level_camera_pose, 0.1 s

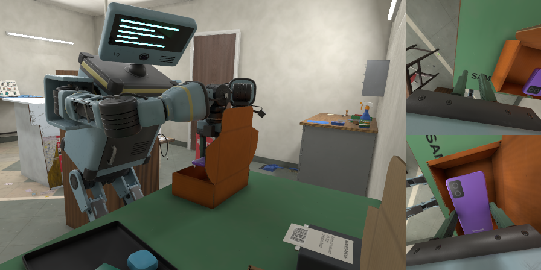R 44 242 832, 0 100 1, 82 1 -57, 73. L 152 236 1011, 0 100 0, -57 0 -82, 26. Base. Camera 358, 1 20 98, 100 -4 0
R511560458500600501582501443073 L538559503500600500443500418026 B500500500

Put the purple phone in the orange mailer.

R511564458500600501582501443065
